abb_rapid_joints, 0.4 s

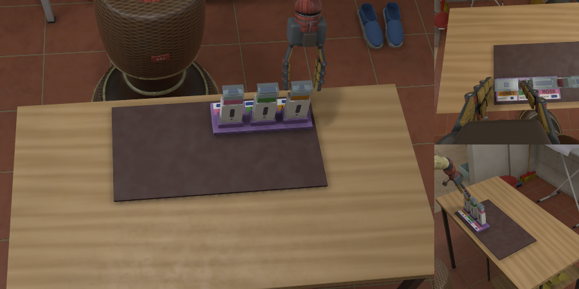R joints -37 4 33 83 -24 45 58, 598 324 1011, 40 -5 -91, -12 -99 1, 70. Torso joints 132. Camera 1551 -171 2442, -49 14 -86, 21 98 4
MoveAbsJ [-36.6,3.9,33.4,82.7,-23.8,44.6,58.2], vmax, fine, tool0;
g_MoveTo 70.3;
Set_torso [131.8];

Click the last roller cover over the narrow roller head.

MoveAbsJ [-37.6,-1.1,29.8,83.8,-21.6,51.8,55.4], vmax, fine, tool0;
g_MoveTo 110.2;
